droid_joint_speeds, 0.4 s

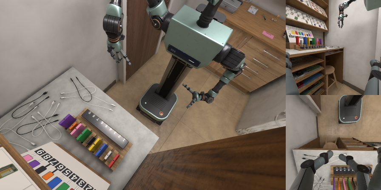R joints -8 143 125 -47 56 115, 392 -337 1167, 0 0 -100, 0 100 0, 54, tips 0 -9 145, 12 103 128, -12 21 147. L joints -54 22 95 147 -76 -60, 166 169 903, 56 -80 20, -81 -58 -5, 126, tips 0 96 132, 12 -103 128, -12 -103 128. Torso joints 764. Base. Camera 812 57 1848, -41 -15 -90, -56 82 12

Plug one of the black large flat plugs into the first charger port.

[0.01, -0.01, 0.01, -0.01, 0.01, 0.01, 0.57, 0.000, 0.000, 0.000, 0.000, 0.000, 0.000, 0.000, 0.000, 0.000, 0.00, 0.00, 0.00, 0.00, 0.00, -0.01, 0.00, 0.000, 0.000, 0.000, 0.000, 0.000, 0.000, 0.000, 0.000, 0.000, 0.000, 0.265, -0.007, -0.098]
